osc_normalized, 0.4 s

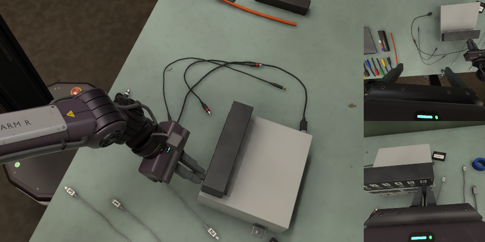R 610 -47 97, 69 11 -71, 17 -99 0, 10. L 534 237 364, 0 0 -100, 0 -100 0, 110. Camera 695 -256 849, -21 36 -91, 86 51 1

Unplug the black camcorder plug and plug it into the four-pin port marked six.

[-0.039, -0.004, -0.003, 0.000, 0.000, 0.000, 1.00, 0.006, 0.003, -0.001, 0.000, 0.000, 0.000, -1.00]
